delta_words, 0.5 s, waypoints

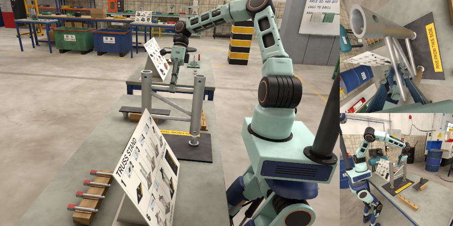R 26 369 1061, -15 86 -49, 10 51 85, 18. Base. Camera 671, 2 42 91, 100 -4 0

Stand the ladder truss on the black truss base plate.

R down 35 tipaway 0 close 18 B500500500
